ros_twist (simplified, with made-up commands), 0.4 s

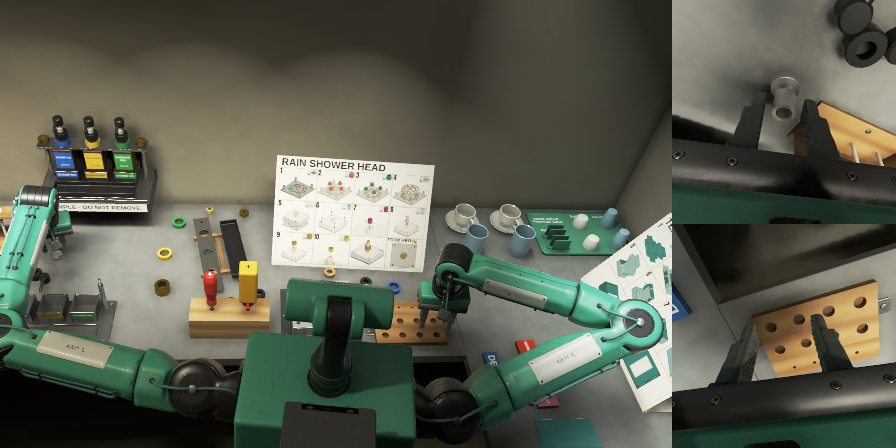R 342 -250 116, 1 0 -100, 0 100 0, 50. L 533 731 44, 23 11 -97, -43 90 0, 34. Base. Camera -611 53 1306, 73 -3 -69, 5 -99 9

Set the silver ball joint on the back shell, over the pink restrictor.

right_twist: {linear: {x: 0.000, y: 0.000, z: 0.000}, angular: {x: 0.00, y: 0.00, z: 0.00}}
right_gripper: {position: 0.050}
left_twist: {linear: {x: -0.001, y: -0.001, z: -0.001}, angular: {x: 0.00, y: -0.01, z: 0.00}}
left_gripper: {position: 0.000}
cmd_vel: {linear: {x: 0.000, y: 0.000}, angular: {z: 0.000}}
